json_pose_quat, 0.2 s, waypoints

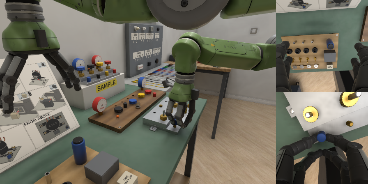R 325 -13 24, 1 0 -100, -26 -96 0, 11, tips 18 -14 146, 18 13 146, -18 6 146, -18 -5 146. L 529 324 193, 0 0 -100, 0 -100 0, 126, tips 18 74 147, 18 -74 147, -18 -74 147, -18 74 147. Base. Camera 156 473 323, 55 -76 -35, -81 -59 0
{"right": {"position": [0.325, -0.013, 0.024], "rotation": [0.001, -0.991, 0.133, -0.002], "gripper": 0.011, "thumb": [0.018, -0.014, 0.146], "index": [0.018, 0.013, 0.146], "middle": [-0.018, 0.006, 0.146], "ring": [-0.018, -0.005, 0.146]}, "left": {"position": [0.529, 0.324, 0.193], "rotation": [0.000, -1.000, 0.000, 0.001], "gripper": 0.126, "thumb": [0.018, 0.074, 0.147], "index": [0.018, -0.074, 0.147], "middle": [-0.018, -0.074, 0.147], "ring": [-0.018, 0.074, 0.147]}, "base": [0.000, 0.000, 0.000]}

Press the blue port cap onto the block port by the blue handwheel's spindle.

{"right": {"gripper": 0.000, "thumb": [0.018, -0.004, 0.141], "index": [0.018, -0.003, 0.140], "middle": [-0.018, -0.009, 0.139], "ring": [-0.018, 0.011, 0.138]}, "left": {"rotation": [0.000, -1.000, 0.000, 0.000]}}
